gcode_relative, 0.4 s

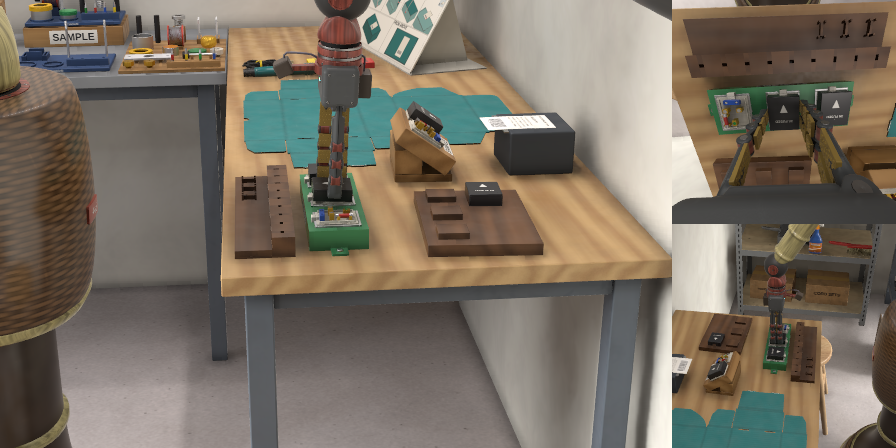R 562 13 67, -6 5 -100, -7 100 6, 49. Base. Camera 569 -1565 603, 0 93 -36, 100 0 -1

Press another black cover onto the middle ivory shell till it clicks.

G91 G1 X-1.7 Y2.3 Z-2.1 A-2.3 B-2.5 C0.1 S39.7
